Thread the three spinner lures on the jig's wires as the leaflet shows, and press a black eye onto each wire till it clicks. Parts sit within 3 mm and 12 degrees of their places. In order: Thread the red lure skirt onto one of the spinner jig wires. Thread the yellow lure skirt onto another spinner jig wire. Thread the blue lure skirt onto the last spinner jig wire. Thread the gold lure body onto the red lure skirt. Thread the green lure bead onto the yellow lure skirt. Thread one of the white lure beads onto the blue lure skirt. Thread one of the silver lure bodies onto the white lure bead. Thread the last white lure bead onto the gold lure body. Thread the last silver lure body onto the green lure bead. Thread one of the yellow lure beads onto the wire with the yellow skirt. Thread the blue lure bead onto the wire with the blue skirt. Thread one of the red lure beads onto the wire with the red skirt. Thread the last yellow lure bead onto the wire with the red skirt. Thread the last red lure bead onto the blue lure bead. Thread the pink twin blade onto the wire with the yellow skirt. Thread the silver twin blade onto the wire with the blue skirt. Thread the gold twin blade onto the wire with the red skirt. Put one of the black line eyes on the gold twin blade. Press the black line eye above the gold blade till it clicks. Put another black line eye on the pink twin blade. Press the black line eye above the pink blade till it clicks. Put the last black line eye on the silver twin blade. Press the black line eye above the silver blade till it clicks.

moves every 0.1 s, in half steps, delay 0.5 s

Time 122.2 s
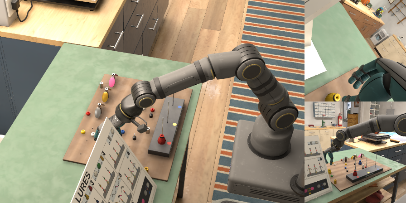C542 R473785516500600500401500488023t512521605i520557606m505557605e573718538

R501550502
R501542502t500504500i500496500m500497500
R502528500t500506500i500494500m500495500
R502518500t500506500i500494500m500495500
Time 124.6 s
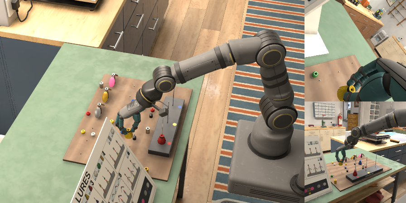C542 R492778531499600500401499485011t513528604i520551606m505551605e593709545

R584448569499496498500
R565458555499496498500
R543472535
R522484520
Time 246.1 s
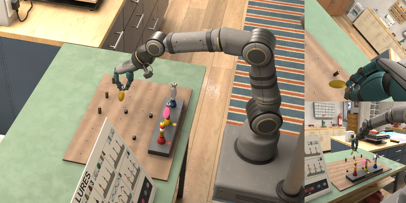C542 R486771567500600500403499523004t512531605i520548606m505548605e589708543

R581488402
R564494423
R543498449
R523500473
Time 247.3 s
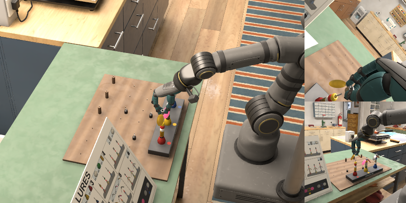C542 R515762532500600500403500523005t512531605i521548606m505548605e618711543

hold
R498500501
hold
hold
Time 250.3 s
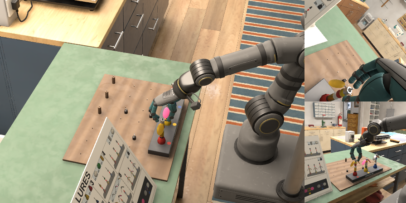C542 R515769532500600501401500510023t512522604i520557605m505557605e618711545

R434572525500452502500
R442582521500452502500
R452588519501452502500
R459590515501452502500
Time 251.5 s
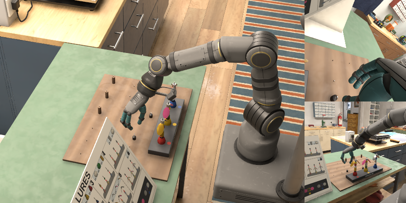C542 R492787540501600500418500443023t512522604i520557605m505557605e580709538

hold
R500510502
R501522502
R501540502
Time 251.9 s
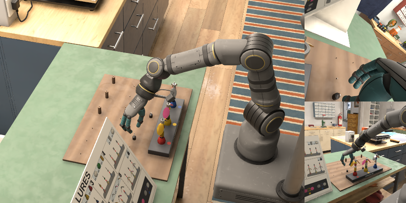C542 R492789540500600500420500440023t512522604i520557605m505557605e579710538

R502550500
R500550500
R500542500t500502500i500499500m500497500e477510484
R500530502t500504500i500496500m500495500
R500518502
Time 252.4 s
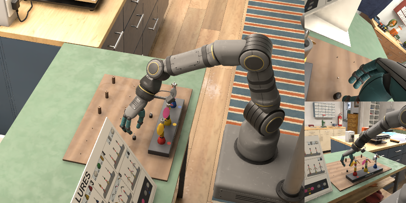C542 R492792540500600500420500440023t512522604i520557605m505557605e578710538

Rt500504500i500496500m500495500
Rt500503500i500496500m500495500
Rt500503500i500496500m500495500
R500500500t500503500i500496500m500495500
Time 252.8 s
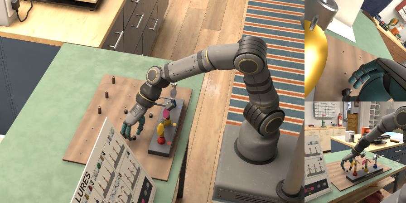C542 R492799540500600500420500440020t512523604i520556605m505555605e574711536

Rt500503500i500496500m500495500
Rt500503500i500496500m500495500
Rt500499500i500496500m500499500
R500498502t500503499i500499500m500499499
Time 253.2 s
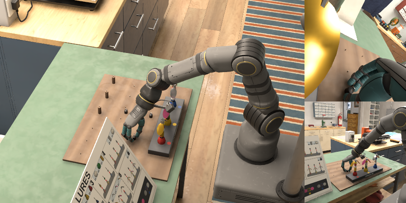C542 R492800540500600500420500440011t512527604i520551605m505549605e573712535

R500486502500502500500t501507498i499499499m500498498
R502468500500504500500t501508498
R513440497500512500500i499498499m500497499
R527416492500522500500t501505499i500497499
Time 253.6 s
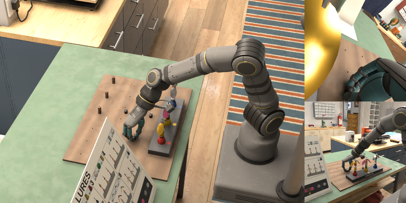C542 R492800540500600500420500440006t512528605i520548605m505545606e573712535

R543398486500530500500i500496499
R554390482500534500500t500506499
R556386482500536500500i499496499m500497499
R558386483500538500500t500507498
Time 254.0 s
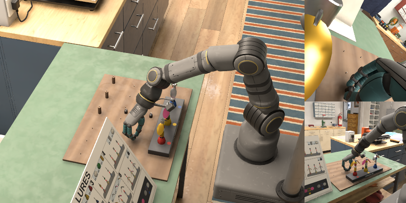C542 R493796540500600500419500442005t513530604i520549605m505545605e577711536

R562392482500538500500
R569406479500536500500
R564434480500530500500
R553462484500522498500
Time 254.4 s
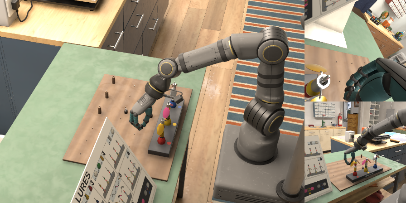C542 R500780537500600500410500456005t513529605i520548605m505545605e596708548

R533484489500514498500
hold
hold
hold
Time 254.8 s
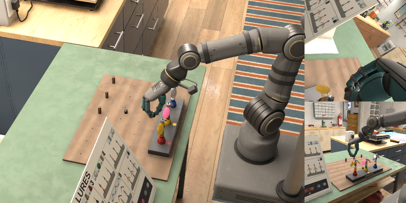C542 R510765534499600500403499474004t512530604i520549605m505545605e613711552

hold
R499510504
R499520506
R499528506
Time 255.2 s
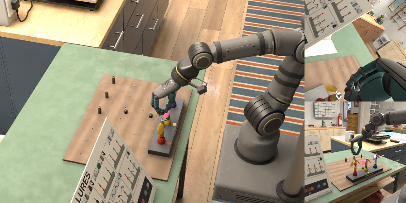C542 R515763532500600500402500480004t512530604i520549605m505544605e617712551

R499528504
R500528502
R500524502t501505499m500498499
Rt500502500i500499500m500499500
Rt500499500i500501500m500501500
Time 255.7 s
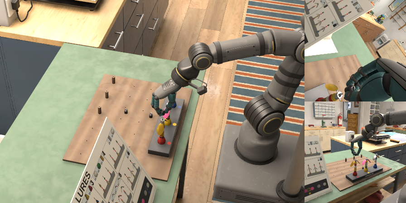C542 R515764532500600500402500480004t512530604i520549605m505544605e617712551

Rt500499500i500502500m500502500
Rt500498500i500502500m500502500
Rt500498500i500503500m500503500
Rt500496500i500504500m500506500
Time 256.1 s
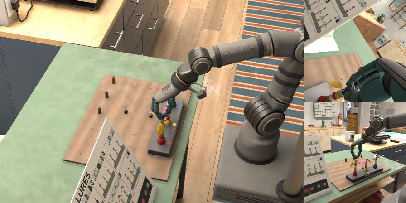C542 R515769533500600500402500480004t512530604i520549605m505544605e617712551

R498500501t500498500i500503500m500507500
hold
Rt501500500
hold
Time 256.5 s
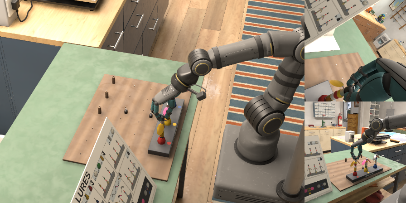C542 R515769533500600500402500480008t512528605i520551606m506546605e617712551

R500492498
R503486497
hold
hold
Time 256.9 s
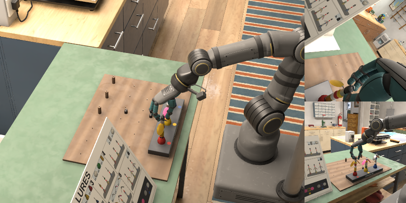C542 R515769533500600500402500480016t512525605i520554606m506553605e617712551

hold
hold
Rt500502500i500497500m500497500
Rt500505499i499497499m500497499
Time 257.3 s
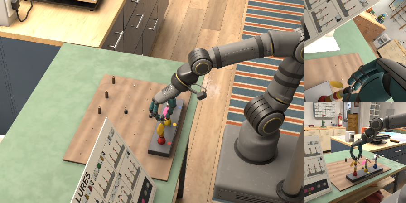C542 R515768532500600500402500480016t513525605i520554606m506554606e617712551

Rt500503500i500497500m500497500
Rt500505500i500494500m500495500
Rt500504500
Rt500505500i500494500m500495500
Rt500502499i499498499m500499499
R498504501t500506498i499497498m500497498
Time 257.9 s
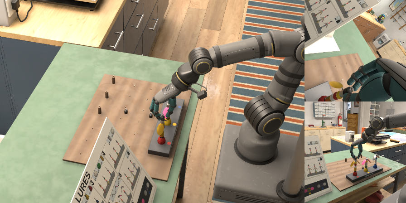C542 R515767532500600500402500480011t513528604i520551605m506551605e617712551

R498510501t501510496i499495497m499496497
R498512501t501512496i499495498m499495498
R500514500
R500514502
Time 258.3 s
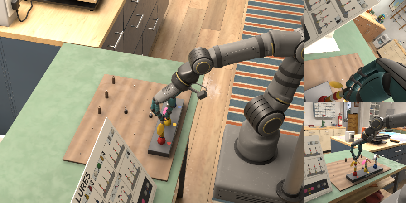C542 R515767532500600500402500480005t513530605i521547606m506548606e617712551

hold
hold
hold
R498504501t501505498i499497499m500498499
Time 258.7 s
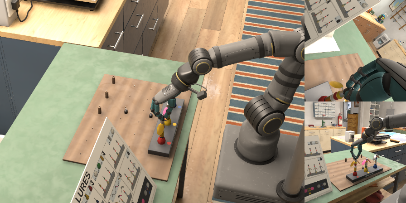C542 R515768532500600500402500480003t512531604i520547605m505548605e617712551

R498502501t500500501i500499500m500499500
R498504500t500499500i500501500m500501500
R498510501t500499500i500502500m500502500
Rt501504499i499499500m501500500
R500508502t501506499i499497500m501498500
hold
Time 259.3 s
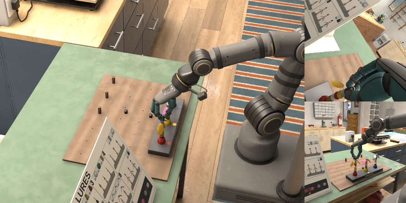C542 R515768532499600500402499480004t512531604i520547605m505547605e617712551

R500498500
R498494500
hold
hold
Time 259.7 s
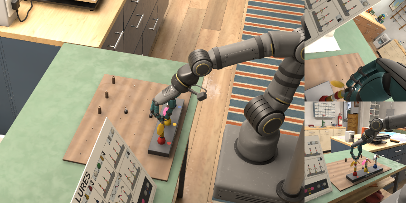C542 R515769532500600500402500480007t512529605i520548605m505549605e617712551

hold
R500498502t500504499i500498499
Rt500501500i500499500m500499500
R500484502500502500500t500499500i500501500m500501500
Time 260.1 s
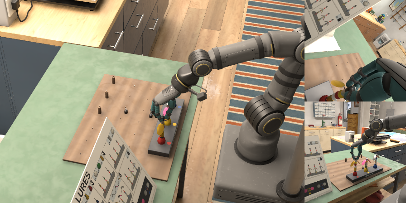C542 R515769532500600500402500480006t512530605i520548606m506549606e617712551

R497470505500506500500t500499500i500501500m500502500
R480466524500516500500t500498500i499502500m500502500
R462476548500528500500t500497500i500504500m500503500
R442508572500538500500t500493499i500509499m500508499
R432538587500544500500m500506499
R426560595500546500500i500505499
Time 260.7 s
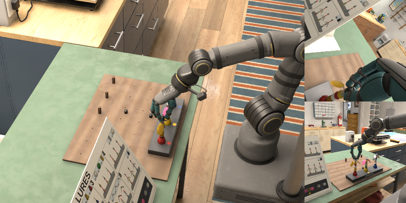C542 R515768532500600500402500481008t512529605i520549606m506550606e617712551

R425570599502544500500t501498500i500502500
R422574601502538500500
R424576601502528500500
R425576599
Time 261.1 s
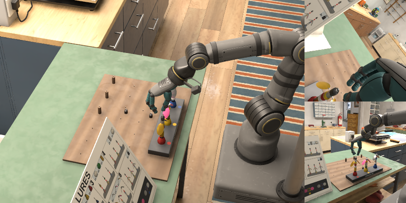C542 R509765539500600500400500495017t512525605i520554606m506554605e611710547

R428572596
R440560580
R455546561501502502500
R472528539
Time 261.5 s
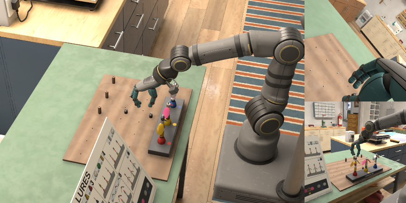C542 R497776554501600500402501518023t513522605i520557605m506557605e596708544

hold
hold
hold
hold
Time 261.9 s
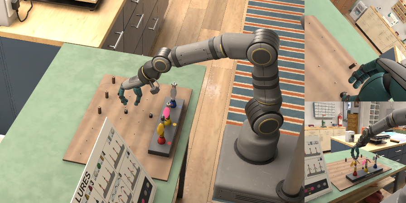C542 R487787568501600500403501523023t513522605i520557605m506557605e580710543

hold
hold
hold
R500498500
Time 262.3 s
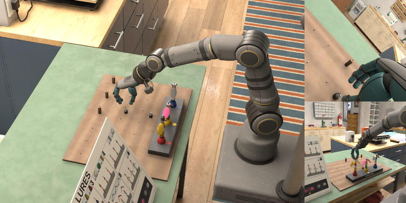C542 R484789572500600500403500523023t513522605i520557605m506557605e577710543

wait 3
R500512500
R502524500
R502542500
R502550500
R500550502
R500542502t500504500i500497500m500497500
R500530502t500506500i500495500m500495500
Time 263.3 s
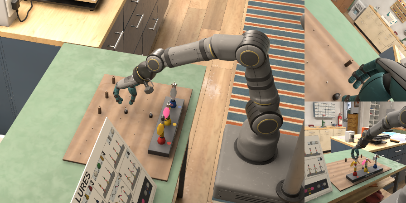C542 R484790571500600500403500523023t513522605i520557605m506557605e577710543

R500518500i500495500
Rt500505500i500495500m500495500
R500504500t500505500i500495500m500495500
Rt500505500i500495500m500495500
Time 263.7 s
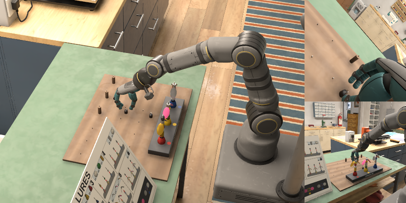C542 R484797571500600500403500523023t513522605i520557605m506557605e573712544

Rt500505500i500495500m500495500
R500500502t500500499i500494500m499500500
Rt500503499i500498500m499498499
R500492502t500507498i499498499m499496498
